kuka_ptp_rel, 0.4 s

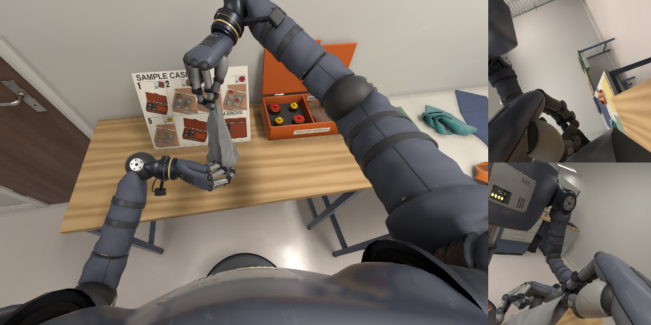R joints 77 9 -56 61 127 -107 -67, 468 20 1233, -38 18 -91, -64 66 40, 0, tips 15 44 124, 25 48 125, 6 48 125, -10 43 56, -22 42 51. L joints 6 18 -17 111 96 -80 -140, 399 0 1050, 47 -83 -30, 85 52 -12, 10, tips 15 -35 123, 24 -59 125, 6 -60 125, -10 -40 66, -21 -39 59. Torso joints 830. Base. Head -8 58. Camera 118 -9 1526, 52 -7 -85, -14 -99 0

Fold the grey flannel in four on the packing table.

L: GRIP(14.1)
L: SET_thumb({thumb_x -0.8, thumb_y 8.5, thumb_z 3.3})
L: SET_index({index_x 1.0, index_y -6.9, index_z 1.4})
L: SET_middle({middle_x 0.1, middle_y -4.5, middle_z 2.1})
L: SET_ring({ring_x 0.0, ring_y 0.0, ring_z 1.0})
L: SET_little({little_x 0.3, little_y 0.0, little_z 1.8})
